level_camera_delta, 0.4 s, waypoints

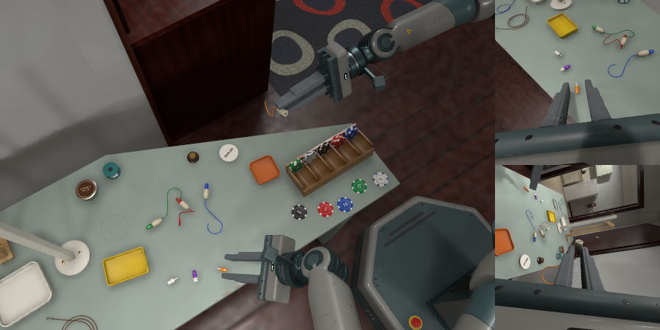R 74 795 446, -84 12 -53, -28 -93 24, 13. L -41 957 124, -70 71 12, 14 -2 99, 30. Camera 1007, 0 93 36, 100 0 0

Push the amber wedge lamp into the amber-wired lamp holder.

R500500500500500500487 L500506498498500500500
